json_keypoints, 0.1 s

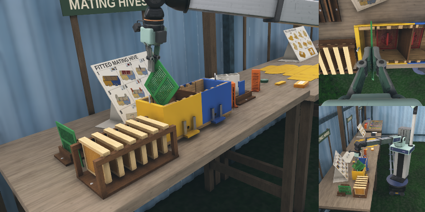R 1036 -134 255, 9 -16 -98, -88 -47 0, 2. Camera 1206 748 408, -19 -93 -31, -97 23 -10
{"arm": {"points": [1025.5, -114.8, 373.4, 1046.1, -128.8, 255.5, 1026.6, -139.3, 255.4]}}

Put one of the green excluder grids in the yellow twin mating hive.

{"arm": {"points": [1005.5, -78.8, 385.5, 1039.0, -119.0, 277.0, 1021.4, -128.5, 276.9]}}
